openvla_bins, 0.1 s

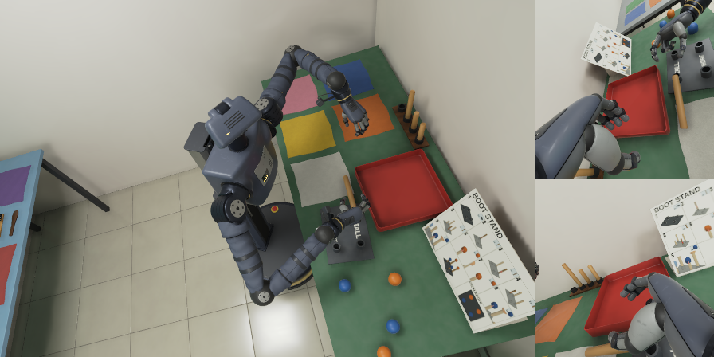R 348 83 1439, 21 -56 80, 95 -7 -29, 59, tips 15 12 124, 24 84 126, 6 87 125, -10 40 66, -21 39 60. L 356 -209 1483, 21 49 84, -58 -63 52, 50, tips 14 -14 124, 21 -79 126, 4 -79 125, -12 -80 122, -28 -82 110. Base. Camera 1489, -21 -50 -84

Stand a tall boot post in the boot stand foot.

128 125 132 117 130 130 124 128 130 128 128 128 128 128 128 128 128 128 128 128 128 128 128 128 128 128 128 128 133 128 128 128 128 128 128 128 128 128 128 128 128 128 128 128 128 128 128
